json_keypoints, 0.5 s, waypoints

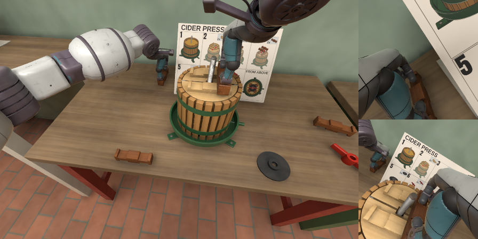R 630 -156 251, 1 7 -100, 97 -23 -1, 19, tips 25 30 134, 26 84 136, 9 56 79. L 974 32 30, 2 0 -100, -97 24 -2, 30, tips 24 -23 134, 24 -93 136, 8 -54 93. Base. Camera 255 -5 505, 64 -4 -76, -7 -100 0
{"right": {"points": [629.0, -164.9, 371.1, 611.0, -151.9, 251.5, 649.5, -160.8, 251.3], "thumb": [24.8, 30.0, 134.2], "index": [26.0, 84.0, 135.8], "middle": [8.7, 55.7, 79.3]}, "left": {"points": [972.5, 32.7, 149.6, 949.9, 38.4, 29.2, 998.9, 26.3, 30.0], "thumb": [24.2, -23.0, 133.9], "index": [24.1, -93.3, 136.2], "middle": [8.5, -54.5, 92.7]}, "base": [0.0, 0.0, 0.000]}

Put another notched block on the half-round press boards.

{"right": {"points": [629.0, -164.8, 366.4, 618.4, -153.6, 246.8, 642.1, -159.1, 246.6], "thumb": [25.9, 45.0, 128.2], "index": [28.3, 69.1, 128.9], "middle": [8.7, 55.9, 79.8]}, "left": {"points": [972.5, 32.6, 145.1, 949.8, 38.2, 24.7, 999.1, 26.1, 25.6], "thumb": [24.2, -22.3, 134.8], "index": [24.2, -92.7, 135.7]}, "base": [-0.1, 0.0, 0.000]}
